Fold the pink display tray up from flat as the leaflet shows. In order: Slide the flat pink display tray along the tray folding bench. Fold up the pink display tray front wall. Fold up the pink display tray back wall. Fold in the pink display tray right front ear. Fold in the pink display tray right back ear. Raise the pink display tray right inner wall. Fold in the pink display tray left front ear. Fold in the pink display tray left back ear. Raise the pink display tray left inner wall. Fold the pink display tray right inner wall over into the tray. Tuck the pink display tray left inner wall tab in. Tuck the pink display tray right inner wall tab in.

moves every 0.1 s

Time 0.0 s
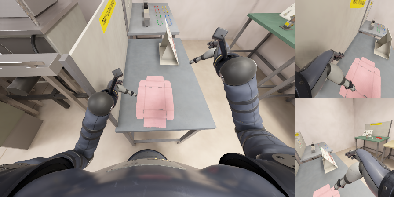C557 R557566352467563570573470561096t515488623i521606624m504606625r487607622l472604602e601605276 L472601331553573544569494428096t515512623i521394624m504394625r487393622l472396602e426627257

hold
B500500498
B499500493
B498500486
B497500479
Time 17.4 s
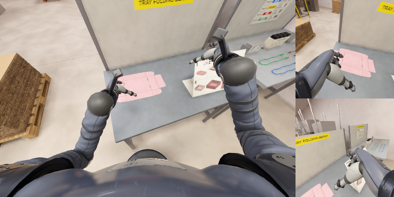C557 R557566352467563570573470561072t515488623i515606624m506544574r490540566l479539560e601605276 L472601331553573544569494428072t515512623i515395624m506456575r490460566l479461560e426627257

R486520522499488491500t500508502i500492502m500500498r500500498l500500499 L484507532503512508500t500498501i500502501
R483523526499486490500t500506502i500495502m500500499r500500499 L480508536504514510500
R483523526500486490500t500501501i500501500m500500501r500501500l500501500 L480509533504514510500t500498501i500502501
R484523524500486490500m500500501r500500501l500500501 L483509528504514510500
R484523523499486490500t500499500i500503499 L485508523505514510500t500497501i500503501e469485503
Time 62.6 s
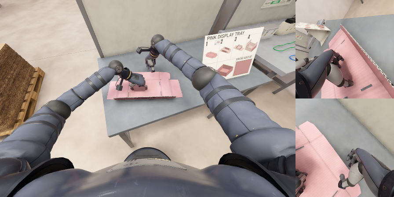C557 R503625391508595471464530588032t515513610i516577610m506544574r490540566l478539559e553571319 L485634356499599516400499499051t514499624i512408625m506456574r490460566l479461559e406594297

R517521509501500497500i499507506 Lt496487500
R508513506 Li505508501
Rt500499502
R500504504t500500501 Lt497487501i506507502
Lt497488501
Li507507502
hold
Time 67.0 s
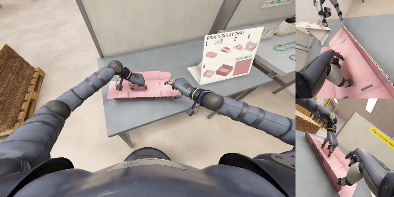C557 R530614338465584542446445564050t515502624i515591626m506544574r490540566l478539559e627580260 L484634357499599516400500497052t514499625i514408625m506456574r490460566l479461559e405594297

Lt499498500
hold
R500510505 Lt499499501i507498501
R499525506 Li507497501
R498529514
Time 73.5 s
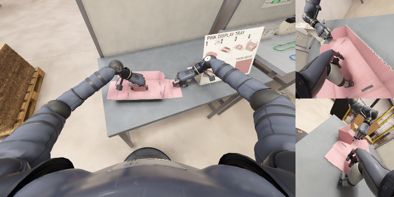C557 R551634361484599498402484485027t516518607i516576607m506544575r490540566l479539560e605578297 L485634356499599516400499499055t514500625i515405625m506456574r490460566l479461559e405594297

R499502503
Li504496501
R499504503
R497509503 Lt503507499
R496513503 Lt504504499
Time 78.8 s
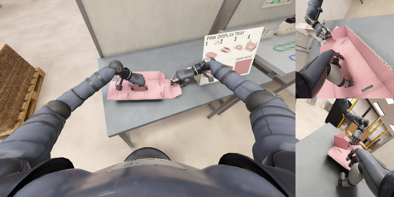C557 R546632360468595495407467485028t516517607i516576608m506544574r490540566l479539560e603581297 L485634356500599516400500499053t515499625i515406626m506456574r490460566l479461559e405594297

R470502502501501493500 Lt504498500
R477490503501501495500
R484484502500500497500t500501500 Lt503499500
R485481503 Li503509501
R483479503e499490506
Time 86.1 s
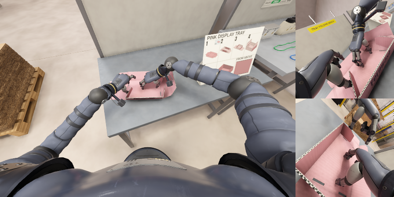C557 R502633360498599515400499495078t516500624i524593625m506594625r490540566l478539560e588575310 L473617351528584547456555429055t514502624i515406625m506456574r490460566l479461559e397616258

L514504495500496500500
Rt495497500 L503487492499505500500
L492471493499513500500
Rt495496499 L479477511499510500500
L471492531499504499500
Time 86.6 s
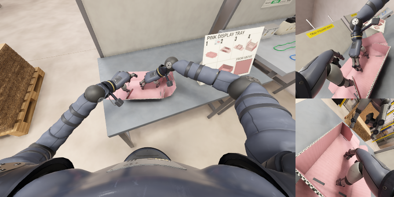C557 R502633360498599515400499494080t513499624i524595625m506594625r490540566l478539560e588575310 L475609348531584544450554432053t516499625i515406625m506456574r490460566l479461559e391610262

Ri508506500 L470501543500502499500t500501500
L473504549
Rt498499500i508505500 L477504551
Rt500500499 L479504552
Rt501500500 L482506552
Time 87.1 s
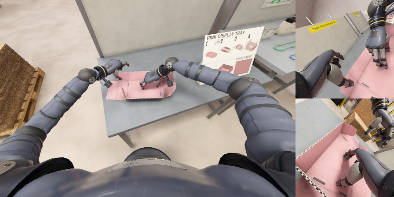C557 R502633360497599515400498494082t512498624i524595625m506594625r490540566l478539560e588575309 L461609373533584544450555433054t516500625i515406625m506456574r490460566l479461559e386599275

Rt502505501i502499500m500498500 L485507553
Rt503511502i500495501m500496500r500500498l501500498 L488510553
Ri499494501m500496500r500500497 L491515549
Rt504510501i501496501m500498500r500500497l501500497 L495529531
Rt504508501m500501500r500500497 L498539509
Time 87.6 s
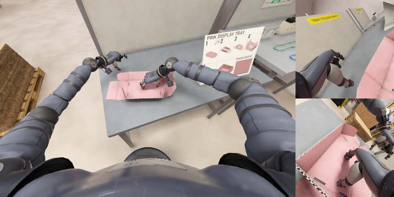C557 R502633360497599515400498493080t511497624i522595625m506590625r490540564l479539558e588576309 L456613396533584544450555433054t516500625i515406625m506456574r490460566l479461559e396595289

Rt504507501i502497501r500500497l500500498 L499529487
R501528497499499494500t504506501m500502500r500501498l500501498 L500511472
Rt504506501i502498501l500501499 L509502464t503505499
Rt504505501r500501501l500500501 L519491468
Rm500501500 L530490478
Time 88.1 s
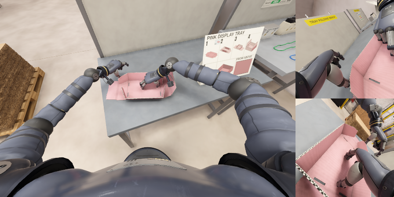C557 R502633360496599516400498492081t511496623i521594625m506592625r490541561l479540555e588576309 L460619382532584544450555433054t514500624i515406625m506456574r490460566l479461559e390599279

Rr500500502 L538495489t502502499
Rm500501500l500500501 L539502502t502501500
Rr500500502 L535506512
Rt504505501l500500501 L525508516t502499500
L513505516499500500500t502498500
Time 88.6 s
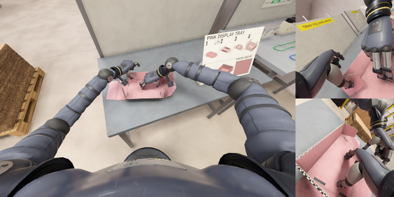C557 R502633360496599516400498492082t511496623i521594625m506593625r490541564l478540557e588576309 L478618382533584544450555433056t515503624i515406625m506456574r490460566l479461559e403606283

L498485511499503500500t501497501
Rl501500501 L487467504499507500500t500497501i500504500
L480476496498512501500t499489501i500508501m500500499
L477495488497516503500i500508501m500500498r500499498l500499498
L477505483496517504500t499491500i500507500m500500497
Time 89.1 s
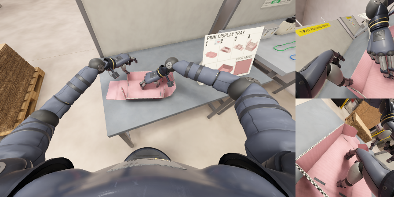C557 R502633360496599516400498492082t511496623i521594625m506593625r490541564l479539558e588576309 L472609380537586536438552441044t515493625i515413626m506456573r490460565l478461559e393595287

L479506481495518504500t500503499i500499497m500500501r500500501l500500501
L479507481495518505500t500501493i500500492
L477508483495518506500t500496497i500501500m500500502r500500501l501500501
L474511486496517506500t501482499i501515500m500500498r500500498l501500498
L471513489497515506500t500501497i500502492m500500501r499500500l501500500
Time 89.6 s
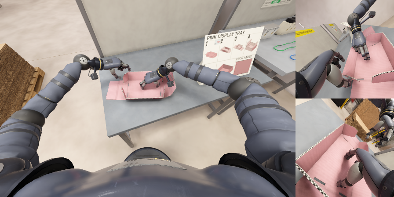C557 R502633360496599516400498492082t511496623i521594625m506593625r490541564l479540558e588576309 L460611368536591518417540462034t515486622i515419624m506456573r490460565l479461559e386590284

L470515490497514506500t500504494i500497492m500500501r500500501l500500501
L469517492497513506500t499506490i500496488l500500501
L467520493497513507500t499500492
L467523493497514507500t500496492i500504493
L471527494497516507500t501495494i500503497
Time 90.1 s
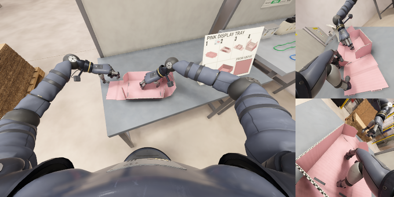C557 R502633360496599516400498492082t511496623i521594625m506593625r490541564l479540558e588576309 L445619361529596507406529482034t515488612i516421610m506456574r490460566l479461560e384587284

L475530496498517508500t500496499i500501500
L482531498498516508500t500492498i501508498m500500498r500500498l500500498
L488530500499514508500t500499499i500501500m500501500r499500500l501500500
L494520501500508505500t501497498i501504499m500500499r500500499l500500499
Lt501503499i500496501m500500501r500500501l500500501
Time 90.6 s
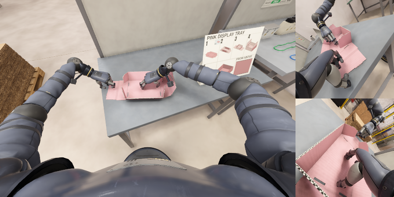C557 R502633359496599516400498492082t511496623i521594625m506593625r490541564l479540558e588576309 L434634358516599499402516509024t516481607i516426607m506457574r490460565l479461559e389587288

hold
L499503503499500500500t500502500i499497500
hold
L500504504
L501509503
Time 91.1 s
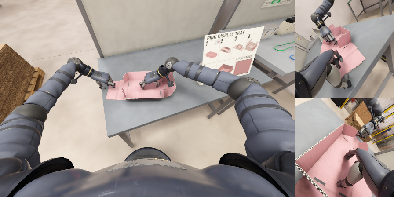C557 R502633360496599516400498492082t511496623i521594625m506593625r490541564l479540558e588576309 L434634357516599499402516510028t516483607i516424607m506456574r490460566l479461559e389587289

L502515503
L502515503
L502512503
R503526498 L504508503
L508508502
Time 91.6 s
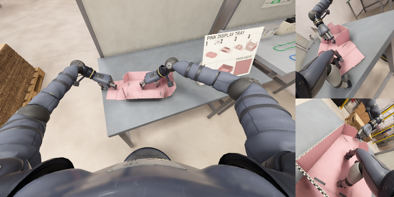C557 R502634360496599516400498492082t510497623i520594625m506593625r490541564l479540558e588576310 L435638358515599500402515509027t516482606i516424607m506456574r490460566l479461560e390589289

R500525498 L513508502
R498525498 L515508503
R498525498 L511508502
hold
Rt503504501i503503500 L508509502t498496498
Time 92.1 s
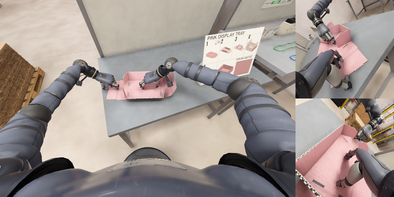C557 R501633360496599516400498492079t512497624i520590625m506593625r490541564l479540558e588576310 L439637358514599500401514509031t517486607i516424607m506456574r490460566l479461560e391590289

Lt498495498
L509508502t498494498
R503526499 L510505502
L511501502t498493498
L511498502
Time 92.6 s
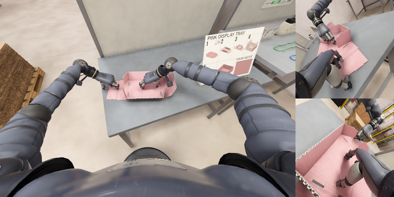C557 R501633359497599516400498492079t513497624i521590624m506593625r490541564l479540558e588576310 L439637358514599499401514509031t517486608i516424607m506456574r490460566l479461560e392589289

L511496502t497492496
R503526498 L511494502t497491495
L512493502t497490494e500496502
L514492503t497489494
L517491503
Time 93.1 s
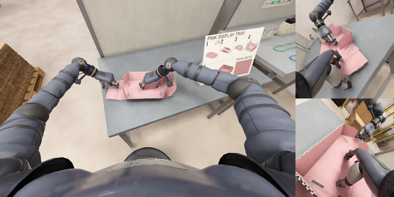C557 R501634359497599515400498492079t513496624i521589624m506593625r490541564l479540558e588576309 L440633357515599499402515509027t516482607i516424607m506456574r490460566l479461560e391588289

L516492503t499495496
R505526498 L508491504499500499500t501504502
L507488503499500493500t502506503
L508486503499500487500
R505526499 L511488503498500486500t501503501
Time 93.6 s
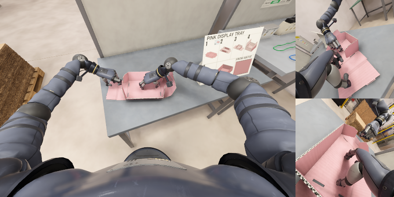C557 R501634359497599516400499492078t513499624i521591624m506593625r490541564l479540558e588576310 L447626357525597498404525510026t516481606i516424607m506456574r490460566l479461560e391588290

R506526499 L514492504498500487500
R506526499 L513497504499500490500
R507526499 L508499504499500494500
L492495503
R506526498 L476492503499500501500
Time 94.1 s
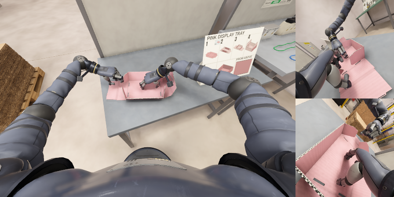C557 R502634359498599516400499492077t513501624i521594624m506593625r490541564l479540558e588575309 L451621357540592497409540509028t516483606i516424607m506456574r490460566l479461560e393591290

L467502503500500503500
L467516502500500504500
L475526502499500504500
L486528503e500501499
L494519503500500501500
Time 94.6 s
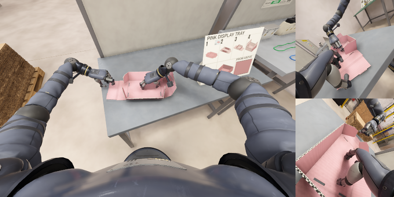C557 R502634359498599516400499492077t512501624i520594624m506593625r490541564l479540558e588575309 L437627357535594497407535509028t516483606i516424607m506456574r490460566l479461560e390589288

L498508503500500501500
hold
hold
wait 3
L501503503
hold
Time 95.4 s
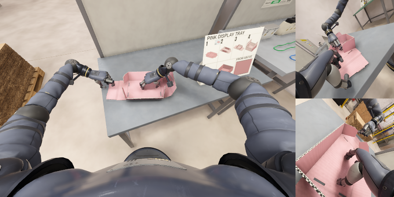C557 R502634359498599516400499492077t512502624i520594624m506593625r490541564l479540558e588575309 L436630357534594497406534509028t516483606i516424607m506456574r490460566l479461560e390589288

hold
L500502503
hold
L499505503500500503500
L497509503500500509500
L497514503500500511500
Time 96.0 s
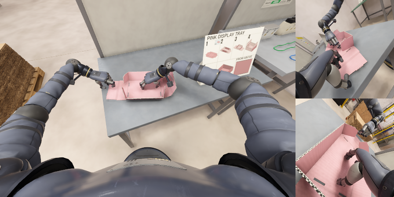C557 R502634359498599516400499492077t512502624i520594624m506593625r490541564l479540558e588575309 L435632357526597498404526509028t516483606i516424607m506456574r490460566l479461560e390589288

L499518503501500510500
L501519503501500508500
L503516503500500505500
R504526499 L505511503
R502526499 L507508503
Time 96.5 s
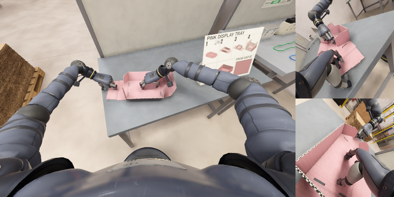C557 R502634360498599516400499492077t512501624i520594624m506593625r490541564l479540558e588575310 L436638357515599499402515510027t516482606i516424607m506456574r490460566l479461560e390589289

R499526499 L511508503499500500500
R497526499 L516508504
R497526498 L515508503
hold
R501526499 L510509502t498495499
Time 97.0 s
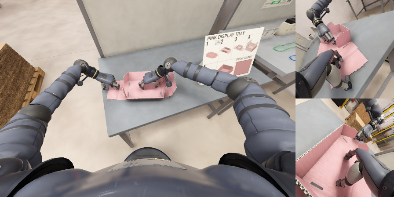C557 R501634360497599516400498492077t513497624i520586624m506593625r490541564l479540558e588576310 L439638358514599500401514509032t517486607i516424607m506456574r490460566l479461560e392590290

L510509502
R503526499 L510509502t498494498
L511507502t498493498
L512504502t497492497
L513501502t497491497
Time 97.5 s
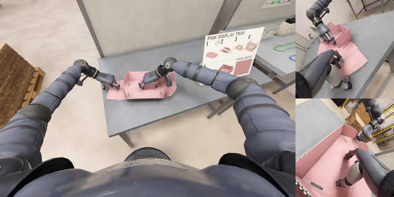C557 R501633359497599516400498492077t514497624i521586624m506593625r490541564l479540558e588576310 L440637358514599499401514509032t517487608i516424607m506456574r490460566l479461560e392589289

L513498503t497490497
R503526499 L513495503t497489496
L513494503t497488494
L514493503
R504526498 L515492503t497488493
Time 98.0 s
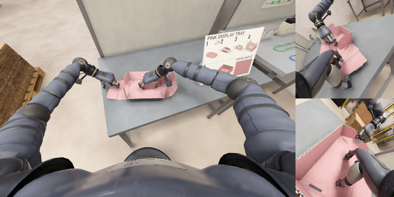C557 R500633359497599515400498492075t514497624i521582624m506593625r490541564l479540558e587576310 L441633358514599499401514509028t516483607i516424607m506456574r490460566l479461560e391589289

R505526498 L516491503
R506526499 L517491503t497491495
R506526499 L517495503t497494496
R506526499 Lt498496497
Lt498499499
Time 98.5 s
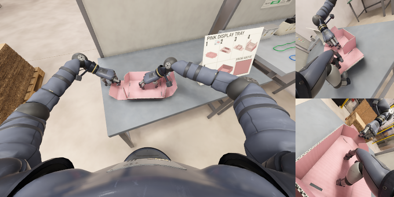C557 R501633360497599516400499492073t513500624i521585624m506593625r490541564l479540558e587576310 L444628358515599500402515509020t515475602i516424607m506456574r490460566l479461560e391587291

Lt498502501
Lt499504502
L499502502t500504502
R503526499 Lt500504501
L499502503t501503501
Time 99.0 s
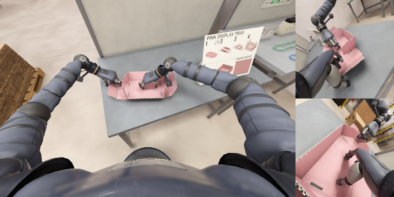C557 R501633359498599516400499492073t514501624i521585624m506593625r490541564l479540558e587576310 L445629357516599499402516509025t514480605i516424607m506456574r490460566l479461560e391588290

Lt501503501
Lt502503501
hold
hold
R504526498 L500503504
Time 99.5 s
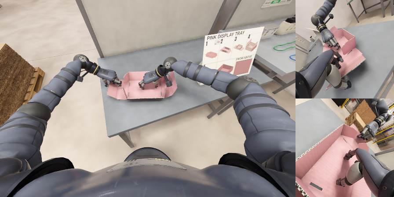C557 R501633359497599516400499492073t514500624i521585625m506593625r490541564l479540558e587576310 L445629357516599499402516509028t516483607i516424607m506456574r490460566l479461560e391588290

L501505504t501500500
R506526499 L504511504
R507526499 L507518503
L508521503500500501500
L509518504500500503500e505502503
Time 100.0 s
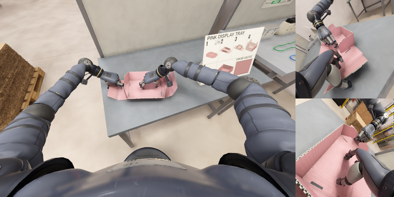C557 R502633359498599516400499492072t514502625i521587625m506593625r490541564l479540558e588576310 L447635357515599499402515509029t517484607i516424607m506456574r490460566l479461560e393590290

L513509504500500505500
L517501503500501505500t499499499
L520496503499501500500t498498499
R505526499 L519496503498501496500
L513498503498501494500
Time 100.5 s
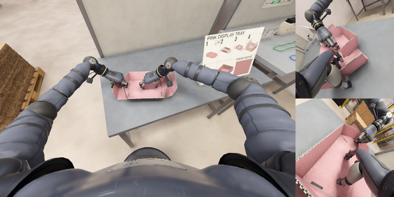C557 R502633359498599516400499492072t514502625i521587625m506593625r490541564l479540558e588576310 L454633358513599499401513510029t517484607i516424607m506456574r490460566l479461560e395590293

L503498503499500493500
L486496502499500491500
L470496502498500488500t498497499
L460497503498500488500
L461500502499500491500
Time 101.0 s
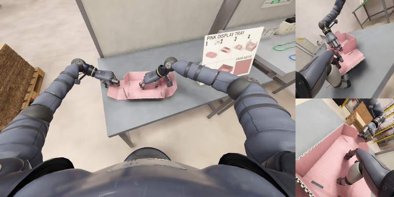C557 R502633359498599516400499492072t514504625i521588625m506593625r490541564l479540558e588576310 L441630357532595497406532509026t515481606i516424607m506456574r490460566l479461560e392590289

L477501502t501501500
L493502503499500499500
hold
hold
L514513504500500503500
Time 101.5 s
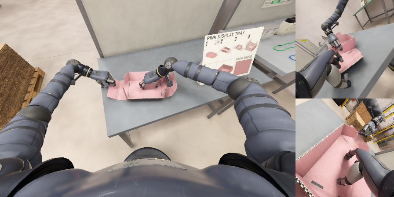C557 R502633359498599516400499492072t514503625i521588625m506593625r490541564l479540558e588576310 L438630357533594497406534509027t516482606i516424607m506456574r490460566l479461560e391590288

L528520505500500506500t500501500e508505505
L532510504500500507500e507501506
L527496504500500506500e504497505
L519487504500500505500
L514483503
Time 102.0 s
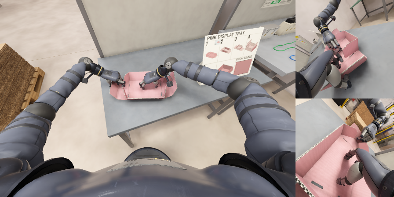C557 R502634359498599516400499492072t514503625i521588625m506593625r490541564l479540558e588576310 L452630358523597498403523509028t516483607i516424607m506456574r490460566l479461560e394590291

L515480504500500500500
L518479504500500498500t500499500
L523479504499500496500
L527480504499500493500
L530486504499500491500
